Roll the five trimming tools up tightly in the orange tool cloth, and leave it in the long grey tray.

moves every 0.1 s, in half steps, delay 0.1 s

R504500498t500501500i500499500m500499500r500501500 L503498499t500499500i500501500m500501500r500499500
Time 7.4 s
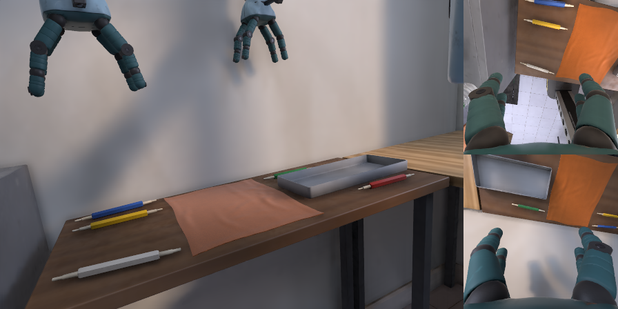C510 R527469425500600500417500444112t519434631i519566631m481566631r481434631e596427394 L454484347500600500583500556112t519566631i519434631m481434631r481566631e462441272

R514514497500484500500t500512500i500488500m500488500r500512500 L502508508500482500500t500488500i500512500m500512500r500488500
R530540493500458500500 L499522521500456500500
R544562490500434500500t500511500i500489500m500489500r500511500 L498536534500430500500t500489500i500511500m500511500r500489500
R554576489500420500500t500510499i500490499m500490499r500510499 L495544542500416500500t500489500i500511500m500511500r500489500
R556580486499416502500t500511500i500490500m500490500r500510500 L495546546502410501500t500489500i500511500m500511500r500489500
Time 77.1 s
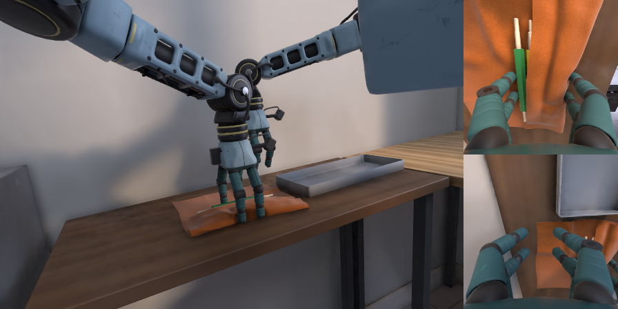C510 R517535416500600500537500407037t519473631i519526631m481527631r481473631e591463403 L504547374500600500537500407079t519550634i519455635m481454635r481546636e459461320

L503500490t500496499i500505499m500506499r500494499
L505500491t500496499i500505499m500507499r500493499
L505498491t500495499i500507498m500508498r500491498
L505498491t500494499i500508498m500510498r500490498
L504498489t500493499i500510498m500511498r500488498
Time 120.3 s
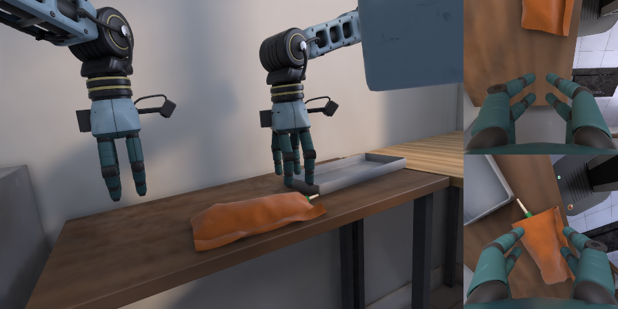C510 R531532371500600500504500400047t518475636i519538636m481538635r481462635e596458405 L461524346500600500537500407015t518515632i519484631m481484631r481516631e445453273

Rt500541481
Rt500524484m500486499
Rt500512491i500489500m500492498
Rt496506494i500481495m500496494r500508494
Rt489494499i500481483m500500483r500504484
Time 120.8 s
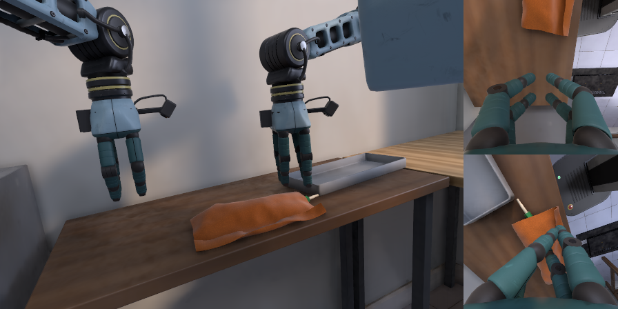C510 R531532371500600500504500400000t518520629i519531641m481509639r481488639e596458405 L461524346500600500537500407015t518515632i519484631m481484631r481516631e445453273

Rt485483502i500485473m500504471r500498474
Rt487483502i500488468m500505473r500495471
Ri500494476
Rt497493501i500499486r500496488
Rt499498500m500504497
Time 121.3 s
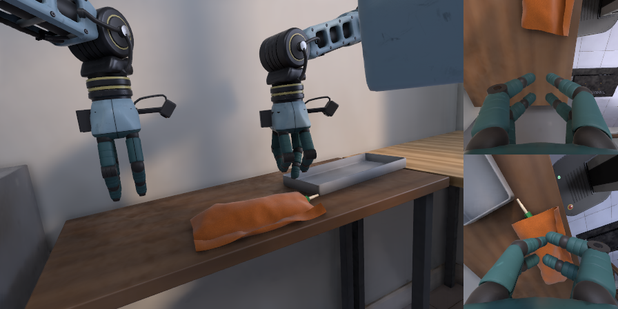C510 R531532371500600500504500400000t503502631i519514613m481511611r481490611e596458405 L461524346500600500537500407015t518515632i519484631m481484631r481516631e445453273

Ri500500497m500501497r500499498
R519506508500512509500t499501500m500500497
R546516521499534522500i500499499
R574524531499554536500
R592528537497566544500t499500501i500499499
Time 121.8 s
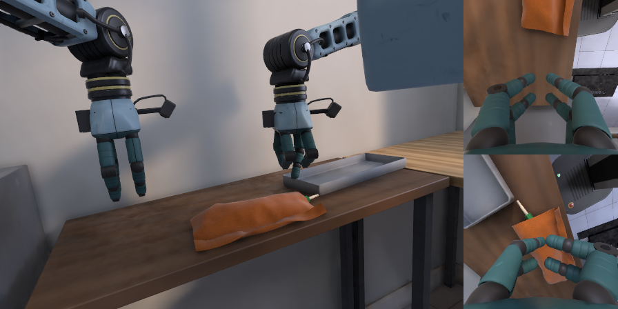C510 R532533372497600500498500400000t502500632i519514606m481512606r481488606e600458406 L461525346500600500537500407015t518515632i519484631m481484631r481516631e445453273

R596532537496568545500e677524490
R591536534497568544500
R574542527496556537500
R549550518498538524500
R525550513499520513500
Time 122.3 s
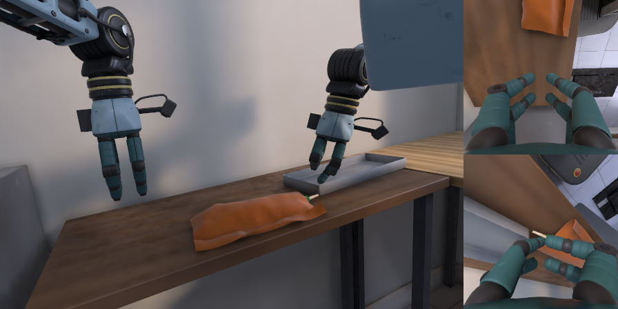C510 R548540380469595505457491410000t501500633i519513606m481512606r481488606e632464404 L461524346500600500537500407015t518515632i519484631m481484631r481516631e445453273

R507544513
R495530518
R490516522
R488506518
R485502507t500499500
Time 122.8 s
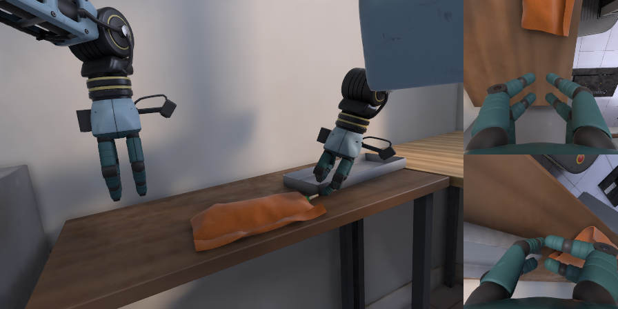C510 R551547383464593508450488414000t501500633i519513606m481512606r481488606e637468403 L461524346500600500537500407015t518515632i519484631m481484631r481516631e445453273

R482500495t500500499
R481500489t500499500
R481500485t500501500
R483500486e473502508
R484500484e473500508
